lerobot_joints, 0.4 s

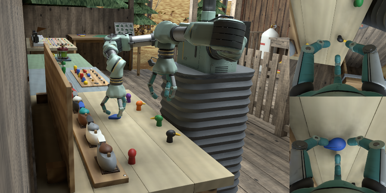R joints 84 22 -102 104 -127 93 82, 449 -62 18, -1 0 -100, -90 43 1, 53, tips 0 -34 136, 30 18 136, -30 17 136. L joints 109 54 -101 137 -111 103 -86, 341 225 185, -1 0 -100, -71 -70 0, 46, tips 0 31 146, 27 -16 146, -27 -16 146. Torso joints 403. Base. Camera 829 1241 507, -36 -89 -28, -93 36 4
{"right_j1.pos": 83.5, "right_j2.pos": 22.2, "right_j3.pos": -102.1, "right_j4.pos": 104.1, "right_j5.pos": -127.0, "right_j6.pos": 92.6, "right_j7.pos": 81.7, "right_grip.pos": 37, "right_thumb_x.pos": 0.0, "right_thumb_y.pos": -34.1, "right_thumb_z.pos": 135.6, "right_index_x.pos": 30.2, "right_index_y.pos": 17.5, "right_index_z.pos": 136.0, "right_middle_x.pos": -29.8, "right_middle_y.pos": 17.1, "right_middle_z.pos": 136.0, "left_j1.pos": 109.4, "left_j2.pos": 53.8, "left_j3.pos": -101.0, "left_j4.pos": 137.2, "left_j5.pos": -110.7, "left_j6.pos": 102.8, "left_j7.pos": -85.7, "left_grip.pos": 33, "left_thumb_x.pos": 0.0, "left_thumb_y.pos": 31.4, "left_thumb_z.pos": 146.4, "left_index_x.pos": 26.8, "left_index_y.pos": -15.6, "left_index_z.pos": 146.5, "left_middle_x.pos": -26.8, "left_middle_y.pos": -15.7, "left_middle_z.pos": 146.3, "t1.pos": 403.1, "forward.pos": 0.0, "left.pos": 0.0, "turn_left.pos": 0.0}

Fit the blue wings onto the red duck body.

{"right_j1.pos": 81.6, "right_j2.pos": 21.9, "right_j3.pos": -102.9, "right_j4.pos": 103.0, "right_j5.pos": -128.7, "right_j6.pos": 91.2, "right_j7.pos": 82.1, "right_grip.pos": 37, "right_thumb_x.pos": 0.0, "right_thumb_y.pos": -34.2, "right_thumb_z.pos": 135.6, "right_index_x.pos": 30.8, "right_index_y.pos": 17.7, "right_index_z.pos": 136.1, "right_middle_x.pos": -30.1, "right_middle_y.pos": 17.3, "right_middle_z.pos": 136.1, "left_j1.pos": 109.4, "left_j2.pos": 53.8, "left_j3.pos": -101.0, "left_j4.pos": 137.1, "left_j5.pos": -110.7, "left_j6.pos": 102.8, "left_j7.pos": -85.8, "left_grip.pos": 33, "left_thumb_x.pos": 0.0, "left_thumb_y.pos": 31.3, "left_thumb_z.pos": 146.4, "left_index_x.pos": 27.1, "left_index_y.pos": -15.9, "left_index_z.pos": 146.6, "left_middle_x.pos": -27.1, "left_middle_y.pos": -16.0, "left_middle_z.pos": 146.4, "t1.pos": 403.1, "forward.pos": 0.0, "left.pos": 0.1, "turn_left.pos": 0.0}
